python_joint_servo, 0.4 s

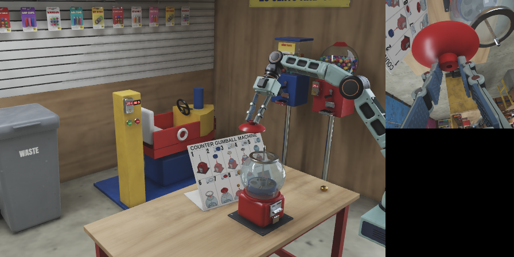R joints 3 36 12 49 28 94 -86, 598 191 1150, -5 57 -82, -100 -9 -1, 29. Torso joints 264. Base. Camera -413 1361 1604, 73 -60 -31, -64 -77 0
arm.servo_j([0.045, 0.629, 0.211, 0.848, 0.487, 1.639, -1.498])
arm.gripper.move(0.029)
torso.move(0.264)
base.move(0.000, 0.000, 0.000)

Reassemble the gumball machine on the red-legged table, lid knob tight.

arm.servo_j([0.034, 0.663, 0.224, 0.794, 0.484, 1.682, -1.516])
arm.gripper.move(0.017)
